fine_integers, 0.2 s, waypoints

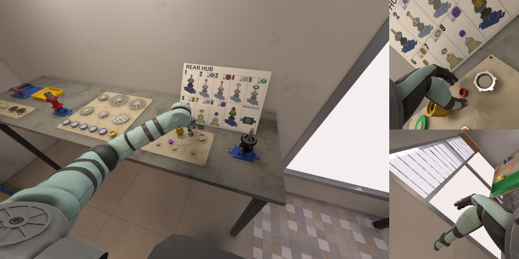R 346 -275 588, 96 27 9, 28 -96 -4, 81, tips 13 -10 103, 18 89 104, 3 90 105. L 581 210 38, 0 -1 -100, -99 -15 0, 44, tips 13 -11 104, 20 -67 106, 6 -68 105. Base. Head 18 41. Camera 111 26 547, 67 24 -71, 31 -95 -2
34589,-27479,58826,-19652,-2289,-21294,8060,1260,-1033,10330,1784,8897,10428,338,8962,10528,58051,21008,3832,23749,-20505,82,4362,1259,-1120,10438,1994,-6732,10557,555,-6752,10508,0,0,0,3177,7118

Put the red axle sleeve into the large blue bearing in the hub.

34549,-27481,58828,-19634,-2307,-21312,8060,1258,-1031,10331,1785,8896,10429,337,8961,10529,58075,21093,3501,23781,-20499,50,4332,1266,-1307,10438,1993,-6591,10557,554,-6606,10506,27,-50,2,3174,7115
